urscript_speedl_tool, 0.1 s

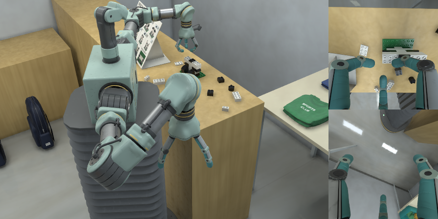R 24 756 793, 0 100 0, 88 0 48, 142, tips 0 -82 147, 71 41 147, -71 41 147. L 81 973 1877, 0 100 0, 88 -1 -48, 42, tips 0 29 133, 25 -14 133, -25 -14 133. Base. Camera 2048, -3 59 80, 100 5 0

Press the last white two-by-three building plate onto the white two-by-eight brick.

speedl(in_tool([0.000, 0.004, 0.000, 0.00, 0.00, 0.00]), a=5) # right
rq_move(0) # right
set_thumb([0.000, 0.000, 0.000]) # right
set_index([0.000, 0.000, 0.000]) # right
set_middle([0.000, 0.000, 0.000]) # right
speedl(in_tool([0.124, -0.128, 0.089, -0.03, -0.02, -1.11]), a=5) # left
rq_move(179) # left
set_thumb([0.000, 0.000, 0.000]) # left
set_index([0.000, 0.000, 0.000]) # left
set_middle([0.000, 0.000, 0.000]) # left
set_base([0.000, 0.000, 0.00])
